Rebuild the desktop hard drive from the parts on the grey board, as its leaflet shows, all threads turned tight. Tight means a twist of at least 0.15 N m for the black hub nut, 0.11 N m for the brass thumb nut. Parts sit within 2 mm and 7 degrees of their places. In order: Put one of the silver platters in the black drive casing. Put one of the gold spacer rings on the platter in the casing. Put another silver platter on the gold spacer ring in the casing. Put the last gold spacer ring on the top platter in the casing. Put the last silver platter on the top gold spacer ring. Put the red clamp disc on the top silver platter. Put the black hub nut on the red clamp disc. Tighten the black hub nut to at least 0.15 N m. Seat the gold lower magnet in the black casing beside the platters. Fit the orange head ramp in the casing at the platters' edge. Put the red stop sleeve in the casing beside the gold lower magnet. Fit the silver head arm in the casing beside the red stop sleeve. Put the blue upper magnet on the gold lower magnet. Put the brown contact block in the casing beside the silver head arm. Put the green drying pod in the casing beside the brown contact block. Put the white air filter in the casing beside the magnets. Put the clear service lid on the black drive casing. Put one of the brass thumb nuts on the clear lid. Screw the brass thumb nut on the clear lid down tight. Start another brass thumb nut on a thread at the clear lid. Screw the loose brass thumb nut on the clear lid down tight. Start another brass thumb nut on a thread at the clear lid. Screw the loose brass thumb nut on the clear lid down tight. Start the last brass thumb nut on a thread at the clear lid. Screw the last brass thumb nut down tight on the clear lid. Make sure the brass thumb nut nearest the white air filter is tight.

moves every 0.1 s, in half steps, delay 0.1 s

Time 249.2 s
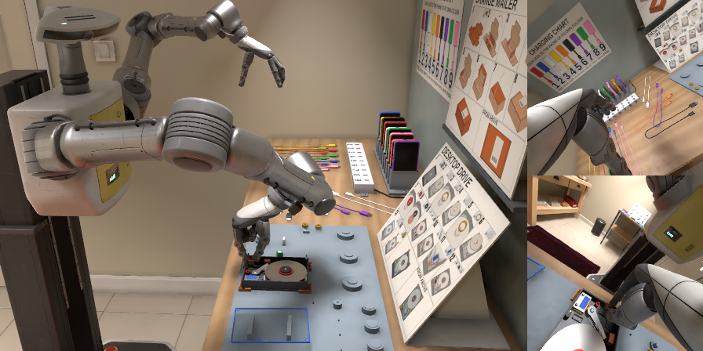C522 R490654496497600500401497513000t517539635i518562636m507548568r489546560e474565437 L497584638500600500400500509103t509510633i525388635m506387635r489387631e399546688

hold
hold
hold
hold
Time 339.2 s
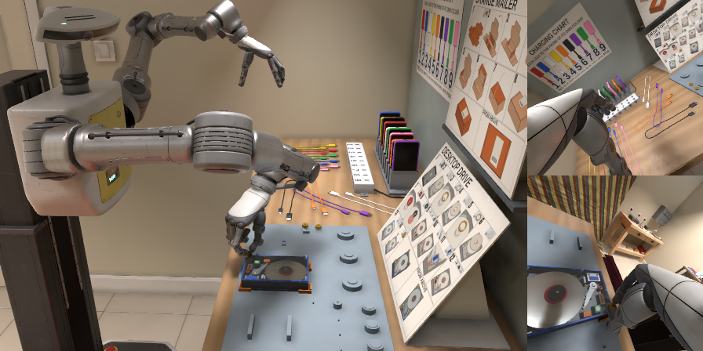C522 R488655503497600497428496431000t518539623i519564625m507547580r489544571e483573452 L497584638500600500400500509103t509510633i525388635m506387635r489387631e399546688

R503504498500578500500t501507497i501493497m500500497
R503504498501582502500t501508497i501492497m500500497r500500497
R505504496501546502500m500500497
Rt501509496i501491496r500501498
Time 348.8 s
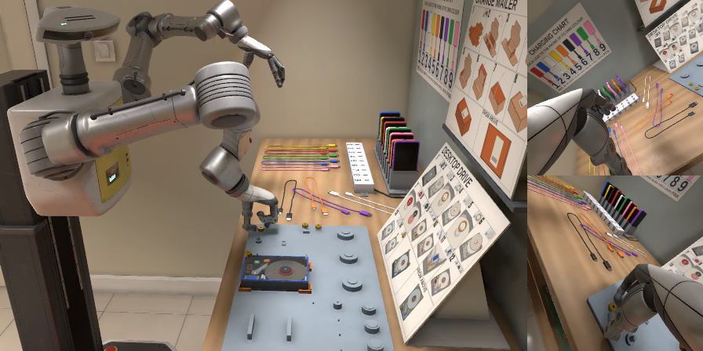C522 R495662545502600501591498541011t516531623i518570624m507547580r489543571e483556468 L497584638500600500400500509103t509510633i525388635m506387635r489387631e399547688

Rt501506500i500494500
Rt501506500i500494500
Rt500502499i500498499
R503504498501500502500t500505498i501495497m500500499r500500499
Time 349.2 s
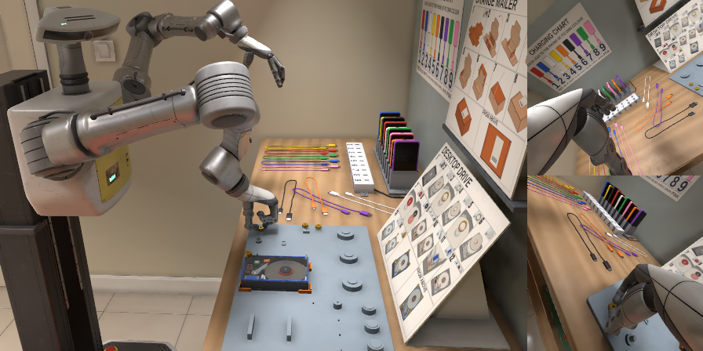C522 R495662545502600501591498541001t517538623i518564625m507547580r489543571e483556468 L497584638500600500400500509103t509510633i525388635m506387635r489387631e399547688

Rt500505497m500500497r500501497
R503502498t501506498i501494498r500500497
R502498499m500500497r500500497
R501490494m500500497r500501498
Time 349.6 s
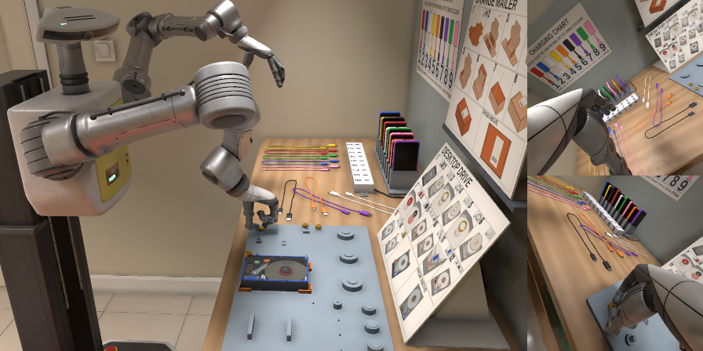C522 R496662545502600501591498541000t518538622i519563623m507547578r489544569e483555468 L497584638500600500400500509103t509510633i525388635m506387635r489387631e399547688

R502478486t501507498i501494497r500501498
R502464469i501493497m500501497r500501498
R505454446500498500500t501508497i502492496r500500498e471446464
R506456421t501509497i502491496m500501497r500501498e461444442
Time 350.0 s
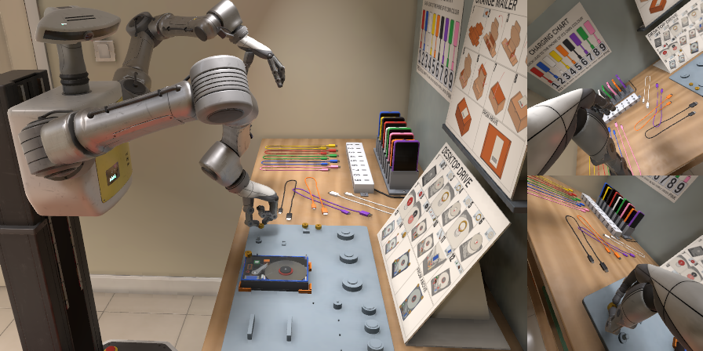C522 R496659544502600501591498541000t518539623i519563624m507547575r489544567e481551464 L497584639500600500400500509103t509510633i525388635m506387635r489387631e399547688

R505468404500496500500t501510496i502490495r500501498e455456424
R507484392e452468416
R508496387501496502500t501511496i501489494m500500498r500500498e446476415
R508502384500496503500t501512496i502488494m500500498r500500498
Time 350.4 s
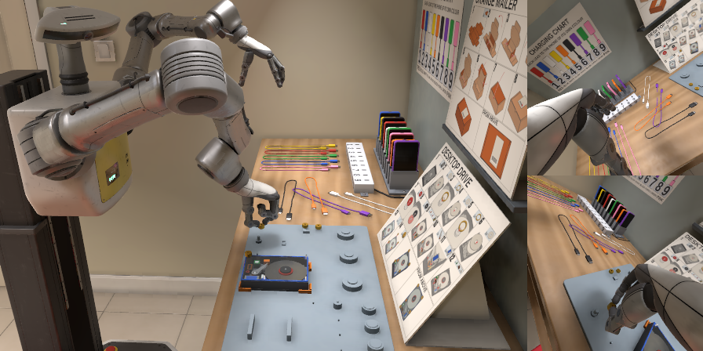C522 R496650524503600501590497543000t518539622i519563624m507548572r489546564e471543447 L496584638500600500400500509103t509510633i525388635m506387635r489387631e399547688

R507502382498494501500t501513495i502487493m500500497r500501498
R507502382
R507502382500496500500
R507504390501496502500e434488442
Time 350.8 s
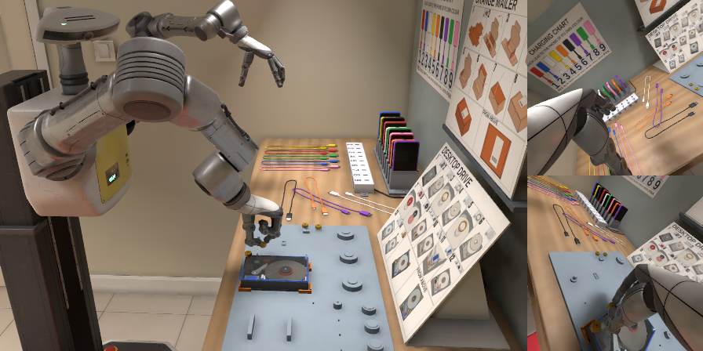C522 R497650501502600501589497546000t518539623i519563624m507548569r489546562e457540428 L497584638500600500400500509103t509510633i525388635m506387635r489387631e399547688

R507508402498496501500t501513495m500501499r500500499e443502448
R506512425498498501500t501513495e460506463
R502514453t501513495
R503510478t501512495i502488494r500500499
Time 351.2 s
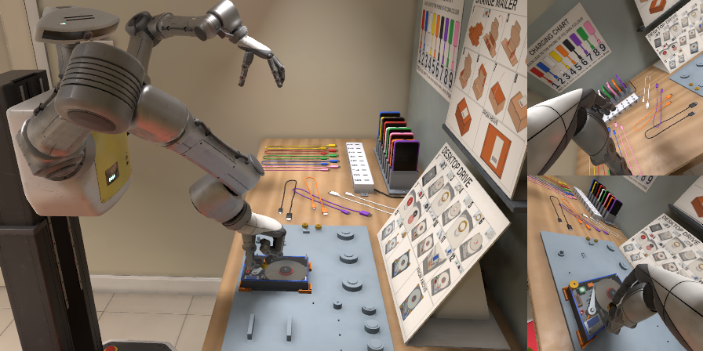C522 R498651481502600501587497548001t518539623i519563624m507549568r489546561e445540416 L496584638500600500400500509103t509510633i525388635m506387635r489387631e399547688

R503506490t501508497i502492496
Rt500506498i501493497
hold
Rm500500501r500500501
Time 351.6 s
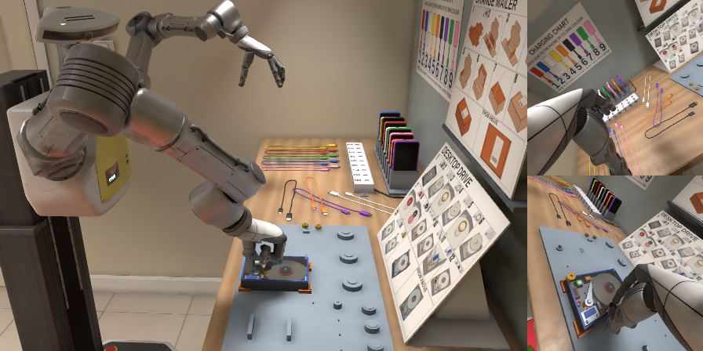C522 R498652479502600501587498548001t518539623i519563624m507549568r489546560e444541415 L497584639500600500400500509103t509510633i525388635m506387635r489387631e399547688

hold
hold
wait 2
R503506498
R504508499
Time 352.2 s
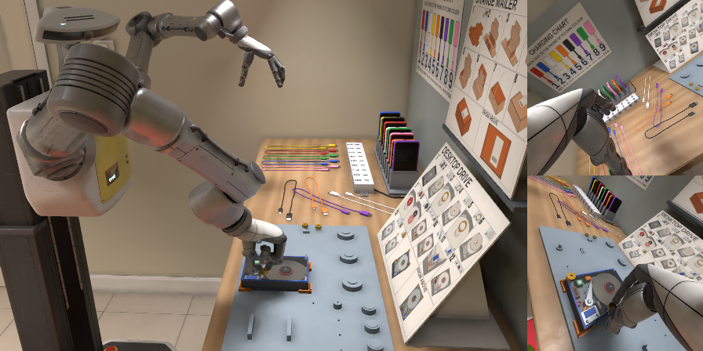C522 R498652479502600501588498548001t518539623i519563624m507549568r489546561e444540415 L497584638500600500400500509103t509510633i525388635m506387635r489387631e399547688

R504510499500498500500
R503512498
R502512499
R502510499t500507497
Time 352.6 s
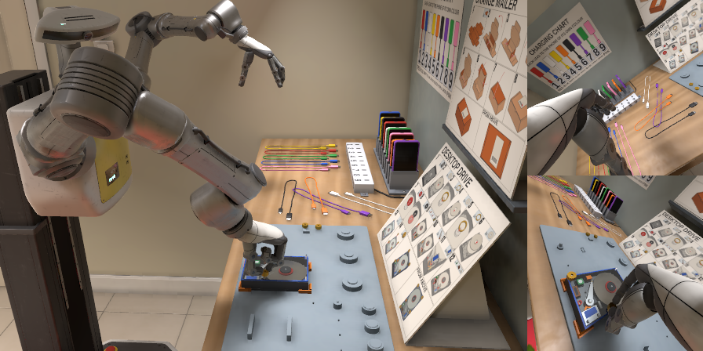C522 R498654479502600501587498549001t518539623i519563624m507549568r489546561e445542415 L497584638500600500400500509103t509510633i525388635m506387635r489387631e399547688

R502506499t501507497i501494497
Rt501508497i501493497
Rt501510496i501492496m500500499r500500499
Rt501511496i502491496
R502506499501508502500t501512495i502490495
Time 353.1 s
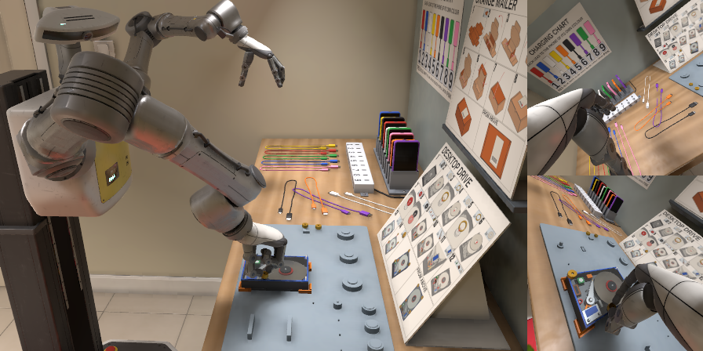C522 R498654479502600501587498549001t518538623i519562624m507549568r489546561e445543414 L497584638500600500400500509103t509510633i525388635m506387635r489387631e399547688

R500508500501542502500t501513495i502489495e500542477
R500508497502580499500t502513495e517562482
R500508497500606497500t501513496e552556513
R502508499500618497500t501512496e590542557
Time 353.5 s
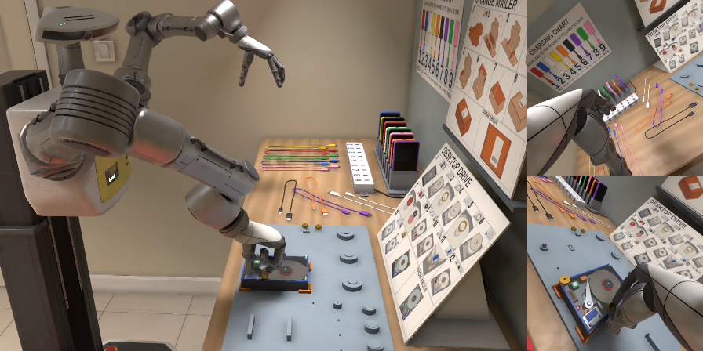C522 R498654479502600501597498524001t518538623i519562624m507549568r489546560e445549411 L496584638500600500400500509103t509510633i525388635m506387635r489387631e399547688

R503508500499624498500e610534587
R503508500499628498500e610534597
R503508500498628501500e596540595
R503508500498626501500e579544586
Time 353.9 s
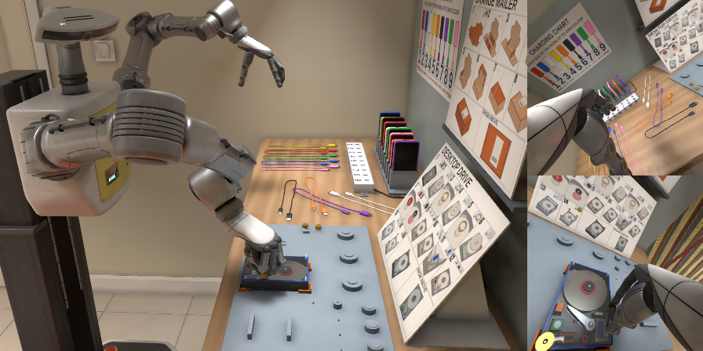C522 R498654479503600499581497442001t517538623i519562624m507549568r489546560e462557423 L497584639500600500400500509103t509510633i525388635m506387635r489387631e400547688

R503508500498626501500t501512495i502490495e562546569
R503508500498628501500t501512495e549530566
R503508500498628501500t501512495e536516555
R504508499498626501500t502512496e524508539
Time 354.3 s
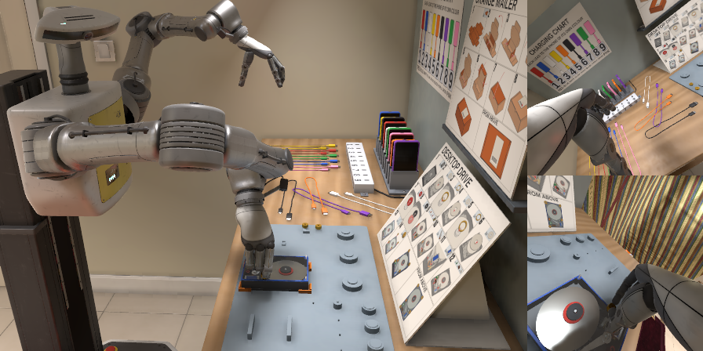C522 R497654479500600497505497400001t517538623i519562624m507549568r489546560e474565435 L497584638500600500400500509103t509510633i525388635m506387635r489387631e399547688

R504508499500626500500e514518519
R503508498500628500500
R505508496500626500500
R505508496500626500500
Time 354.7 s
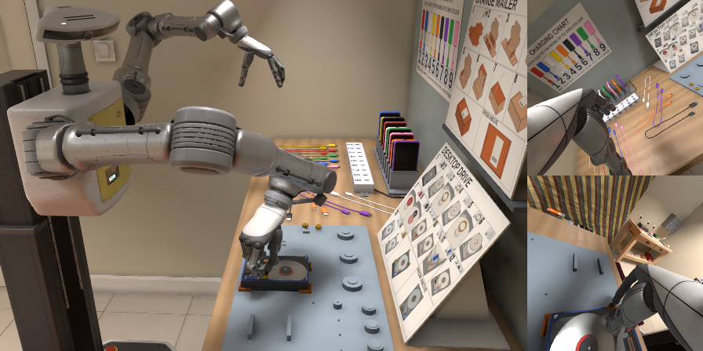C522 R498654480497600497425496433001t518538623i519562624m507549568r489546560e476569438 L497584639500600500400500509103t509510633i525388635m506387635r489387631e399547688

R505508496500628500500
R504508495503628500500
R504508495503628500500
R504508495501626502500
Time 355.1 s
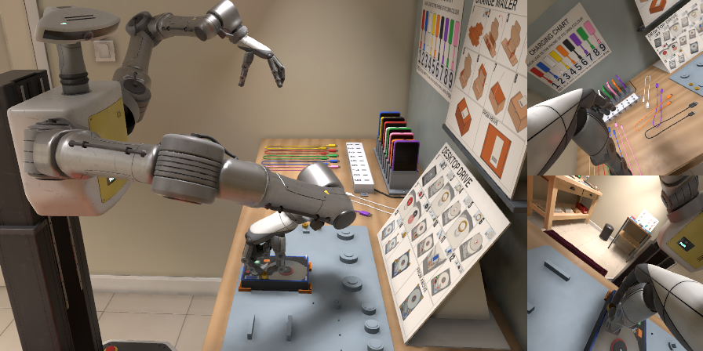C522 R498654480496600500400496505001t518538623i519562624m507549568r489546560e469576426 L497584638500600500400500509103t509510633i525388635m506387635r489387631e399546688

R501508494501628502500
R501508494500628500500
R501508494502628499500
R501508494503628500500e407468440
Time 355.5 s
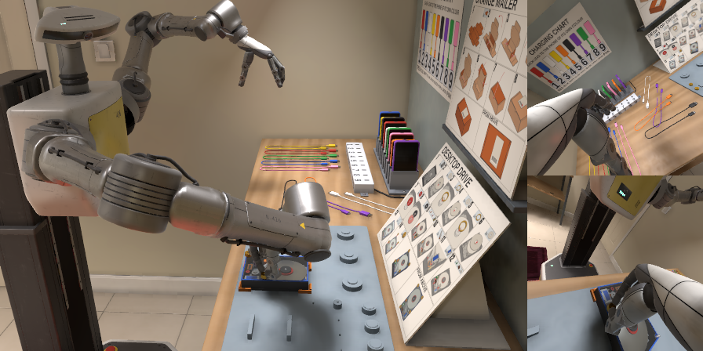C522 R498655480498600502451497587001t518538623i519562624m507549568r489546560e453577409 L497584638500600500400500509103t509510633i525388635m506387635r489387631e399546688

R501508494503622500500
R499508496503612500500
R499508496502596499500
R500506497504558499500
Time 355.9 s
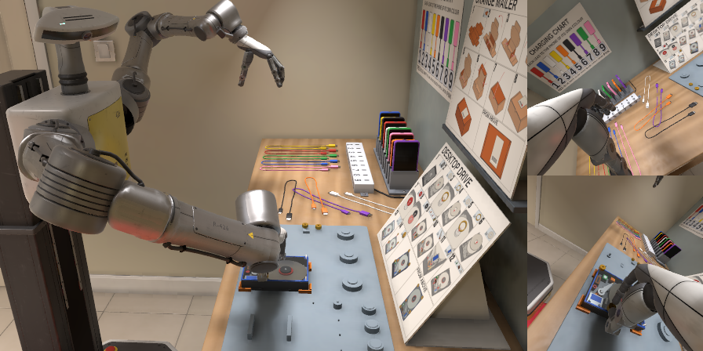C522 R499655479501600502533498594001t518538623i519562624m507549568r489546560e437569400 L496584638500600500400500509103t509510633i525388635m506387635r489387631e399547688

hold
R500506497503504500500
hold
hold
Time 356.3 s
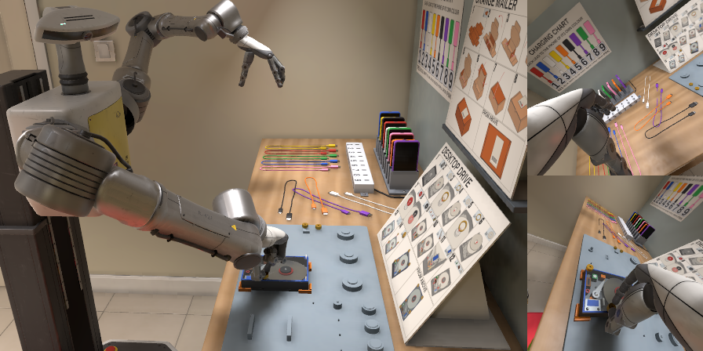C522 R499655479502600504556496583001t518538623i519562624m507549568r489546560e435564400 L497584638500600500400500509103t509510633i525388635m506387635r489387631e399547688

Rt501509497i501493497
R502506499498494501500t500503499i500498499
R502504499498460501500t500499500i500501500
R502504499500420500500
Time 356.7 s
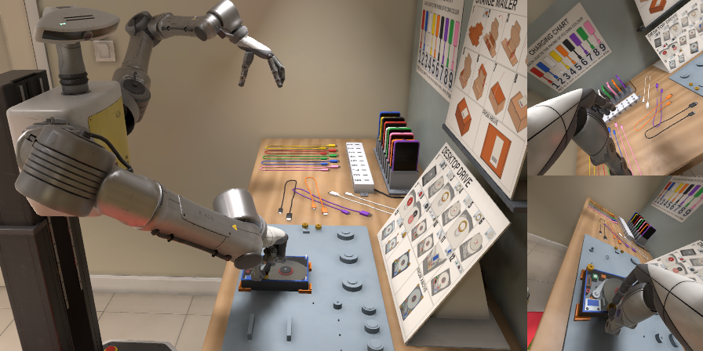C522 R498655479502600503555496584001t518538623i519562624m507549568r489546560e436564400 L497584638500600500400500509103t509510633i525388635m506387635r489387631e399546688

R503504498503394500500t500499500i500502500
R504504499501380502500t500498500e577538540
R504502502501374502500t499496500i499504500m500500501r500499501
R504502502500374500500t499494499i499507499m500499506r500498505
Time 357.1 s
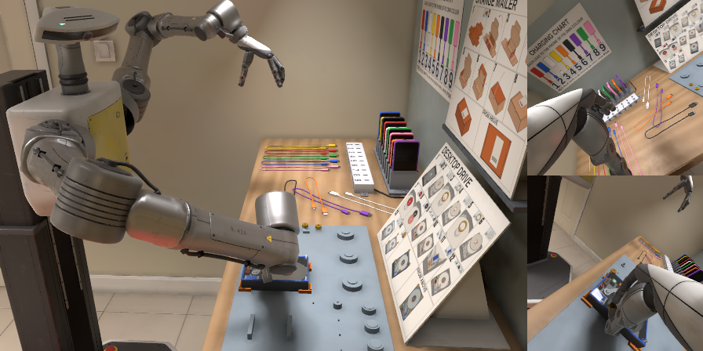C522 R498655479500600504480496598004t517536623i519564624m507549568r489546560e443575402 L497584638500600500400500509103t509510633i525388635m506387635r489387631e399547688

R501502502498374501500m500498508r500499506
R500502500498372501500i500503500m500498508r500499506e596496591
R503502500497372502500m500500506r500499506
R503502500496372501500m500500505r500499505
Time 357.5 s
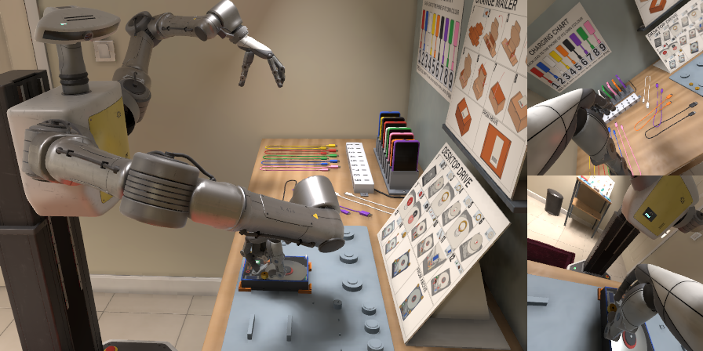C522 R498655479497600504411496546011t516531622i518570624m507547576r489545567e461579417 L497584638500600500400500509103t509510633i525388635m506387635r489387631e399546688

R500502500497372500500
R499502498497374500500e548464577
R500502497497374500500
R502500496497374500500
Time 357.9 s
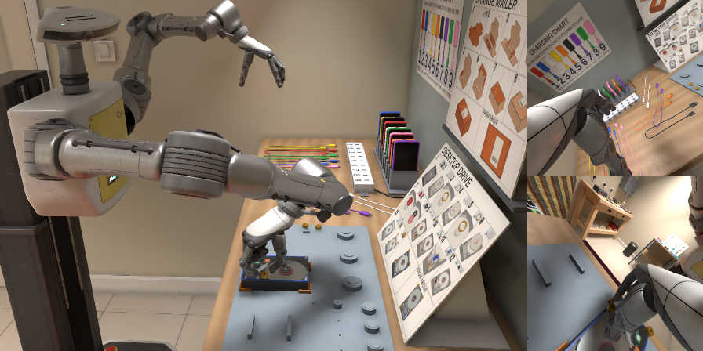C522 R498655480496600500408497460011t516531622i518570624m507547580r489544571e473575432 L497584638500600500400500509103t509510633i525388635m506387635r489387631e399547688

R502500496497372500500
R500502497496372498500
R502502496498372497500e498448517
R502500496499374498500
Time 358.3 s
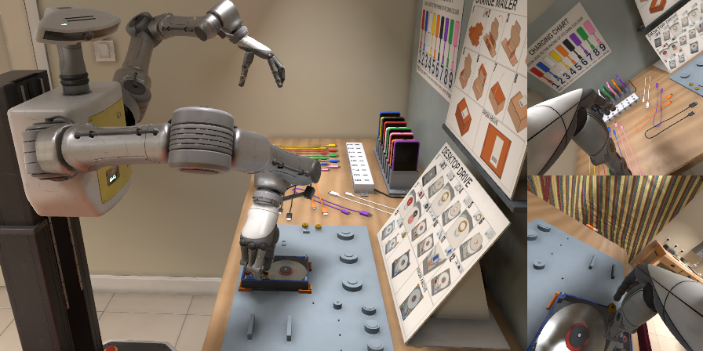C522 R497655479499600497474497403011t516531622i518570624m507547580r489544571e475567438 L497584638500600500400500509103t509510633i525388635m506387635r489387631e399547688

R502500496500374500500
R502502496500374500500e466450471
R502502496500372497500
R502502496500374497500
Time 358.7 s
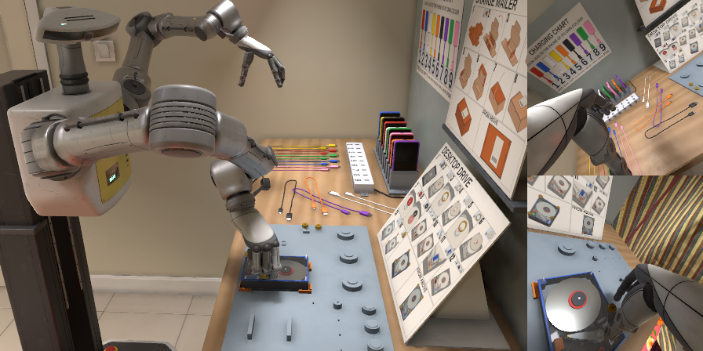C522 R498655479501600497559497419011t516531622i518570624m507547580r489544571e470557433 L497584638500600500400500509103t509510633i525388635m506387635r489387631e399547688

R502502496502372499500
R502500496502374499500e408466424
R502500496502374499500
R502504499503376500500e437452472
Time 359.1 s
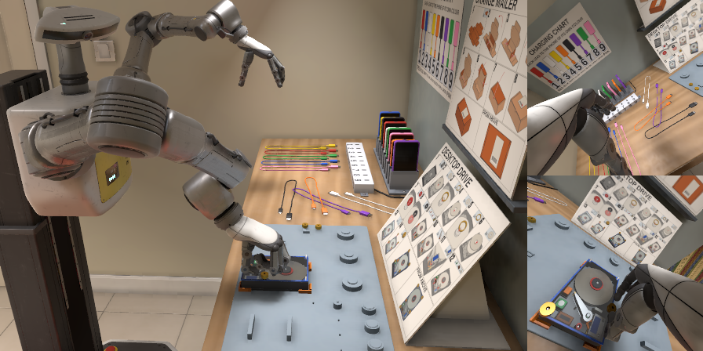C522 R498655479503600499600497495011t516531622i518570624m507547580r489544571e453551417 L496584638500600500400500509103t509510633i525388635m506387635r489387631e399546688

R503504498504404499500
R506500498504450499500
hold
R500502497503498500500
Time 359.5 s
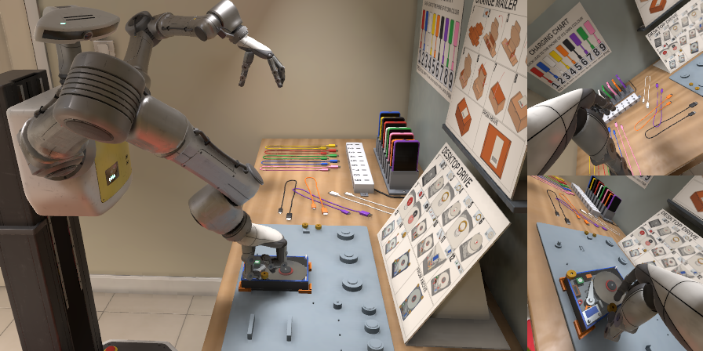C522 R498655479503600501588497548011t516531622i518570624m507547580r489544571e445543415 L497584639500600500400500509103t509510633i525388635m506387635r489387631e399546688

hold
hold
Rt500503500i500496500
R503504498t501505500i500495500
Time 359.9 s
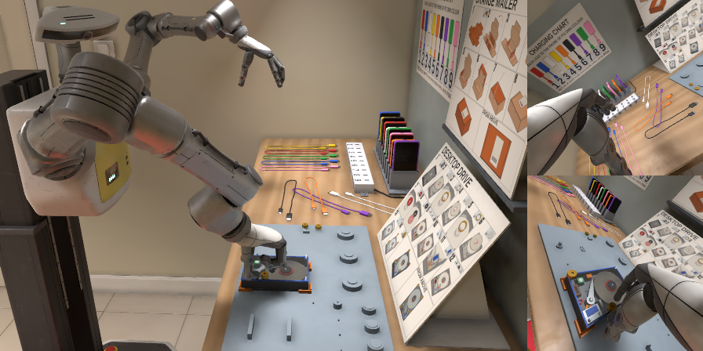C522 R498655479503600502588496548011t516531622i518570624m507547580r489544571e445543414 L496584638500600500400500509103t509510633i525388635m506387635r489387631e399546688

Ri501495500e499504498
Rt501505500i501494500
Rt501505500i501495500
Rt501505500i500499499
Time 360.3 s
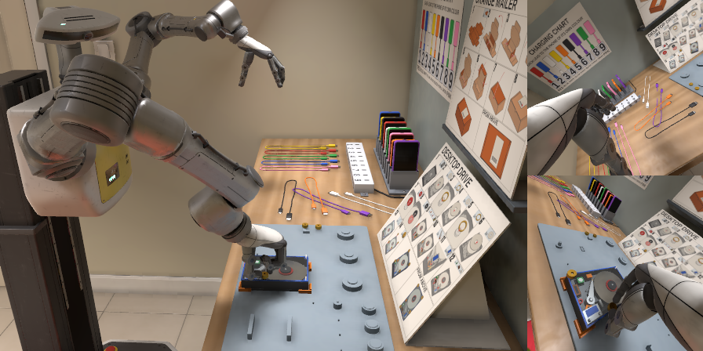C522 R498655479503600502588496548003t517536622i519564624m507547580r489544571e444544414 L497584638500600500400500509103t509510633i525388635m506387635r489387631e399547688

Rt500501500i500498499
Rt500504498i500494497m500500499
Rt500504498i501493498m500500497r500500498
Rt500505498m500500496r500500497
R500506497498524501500i501495498
R500506497498566501500t500505498m500500497r500500497e512548483
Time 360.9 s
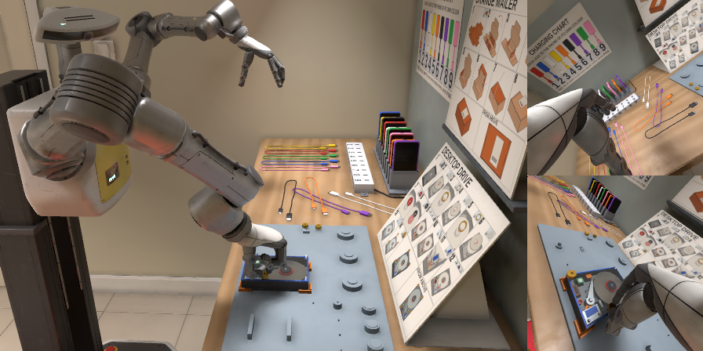C522 R498655479503600502588496548001t518537622i519563624m507547577r489544569e444543414 L497584638500600500400500509103t509510633i525388635m506387635r489387631e399547688

R499506496501602502500t500505498
R500504497502620499500e582542549
R500504500499628498500
R501504502497628500500
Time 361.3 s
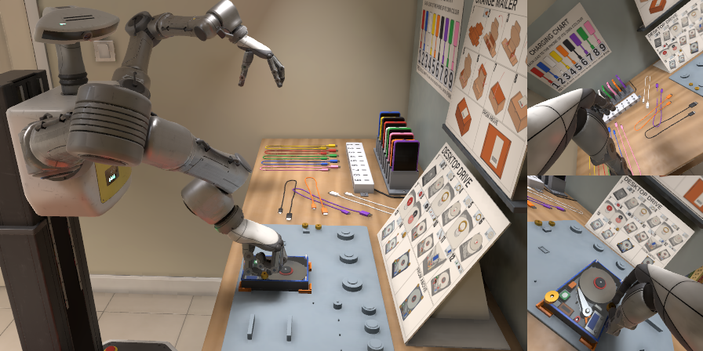C522 R498655478503600501599497489001t518537622i519562623m507547575r489544566e451553414 L496584638500600500400500509103t509510633i525388635m506387635r489387631e399547688

R501506502498628501500t500506498m500500499r500501499e600536600
R501506502498626501500t501507498i501496499m500501498r500501498
R503504500498626501500t501508497i501495498m500501497r500501498
R503506500498626501500t501509497i501494498r500501498e551540562
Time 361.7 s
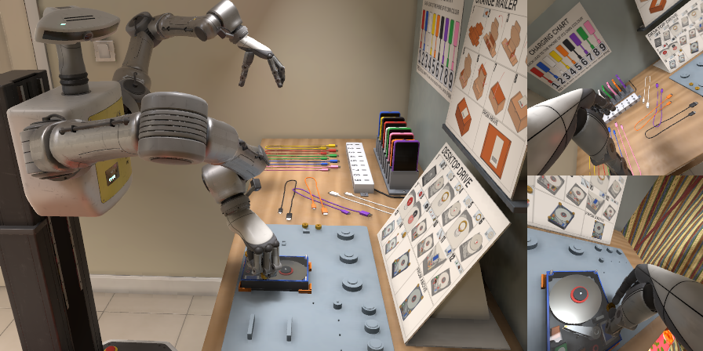C522 R497655478502600498553497415001t517537622i519561623m507547574r489545565e468560430 L497584639500600500400500509103t509510633i525388635m506387635r489387631e399547688

R503506500498628501500t501510497i501493497m500500497r500501498e540524557
R504506499498628501500t501511497r500501497e529514546
R506506498498628501500t501511496i501492496m500501498
R506506498498628501500
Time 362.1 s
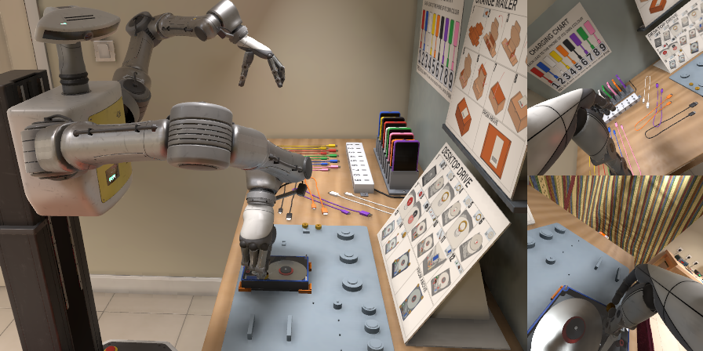C522 R497655479499600497467496406001t518537622i519561624m507548570r489546563e476566438 L497584639500600500400500509103t509510633i525388635m506387635r489387631e399547688

R505506496500626500500e494534479
R505506494500628500500
R505506494500628500500t501510496m500500499r500501499
R505506494501628502500
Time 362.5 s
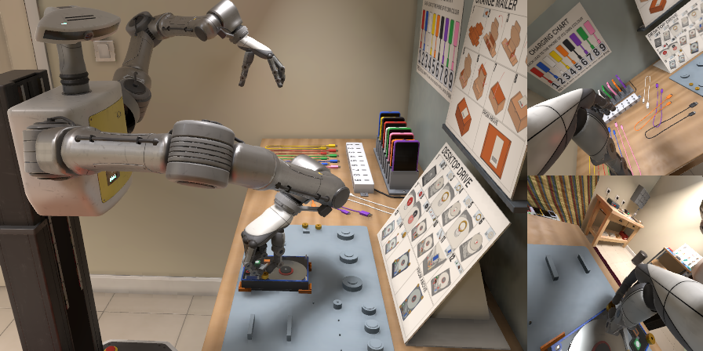C522 R498655480496600498406496466001t518538622i519562624m507549569r489546561e474573434 L497584638500600500400500509103t509510633i525388635m506387635r489387631e399547688

R504506492502626499500
R502506493502628499500
R501506492500628500500t501511496
R501506492501628502500t501511496i501492497
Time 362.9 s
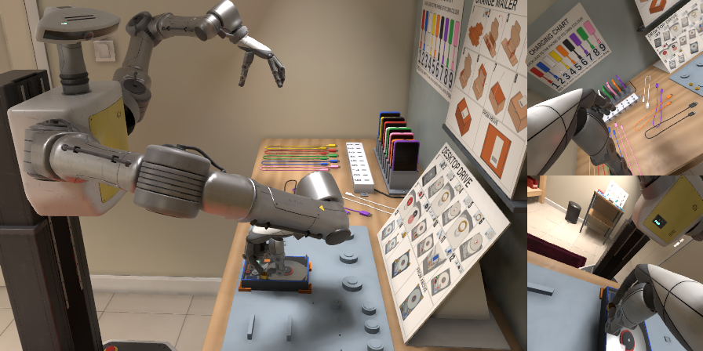C522 R498655480497600501415497552001t518537622i519561623m507549568r489547560e463578419 L497584638500600500400500509103t509510633i525388635m506387635r489387631e399546688

R500506490503626500500
R498506491503628500500
R498506491503624500500
R498506494503612500500
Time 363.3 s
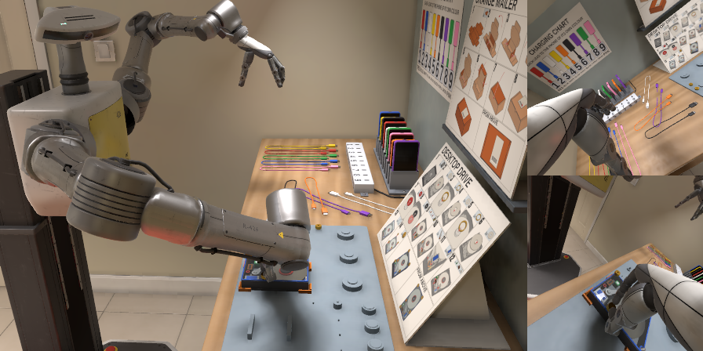C522 R499655479499600503488497599001t518538622i519562623m507549568r489547560e445576403 L497584638500600500400500509103t509510633i525388635m506387635r489387631e399546688

R496506495502602499500
R498506497502572499500
R498506497503534500500t501510496
Rt501511496
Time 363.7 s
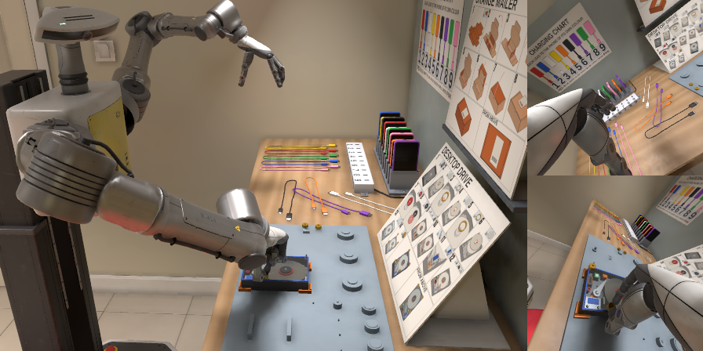C522 R499655479503600503554496584001t518538622i519562624m507549568r489547560e436565400 L496584638500600500400500509103t509510633i525388635m506387635r489387631e399547688

Rt501511496
Rt501510496
R500504497t500504499i500496499
Rt500499500i500500499
R500504497500470500500i500501500e508518501
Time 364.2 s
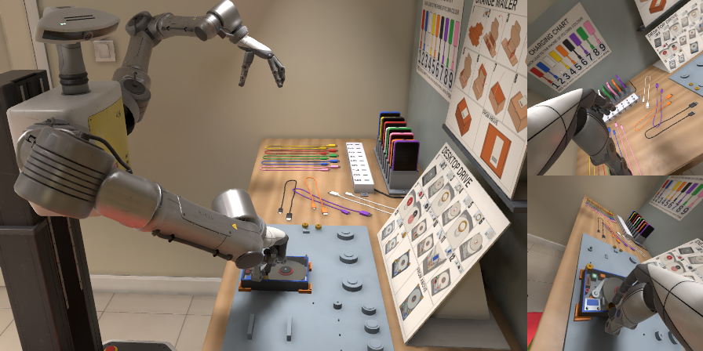C522 R499655479502600503557496582001t518538622i519562624m507549568r489547560e435564400 L497584638500600500400500509103t509510633i525388635m506387635r489387631e399546688

R500502497500430500500t500498500
R503502498501400502500i500501500
R504504499501384502500t500497500i500502500
R506504501501376502500t499495500i499506499m500499502r500499502
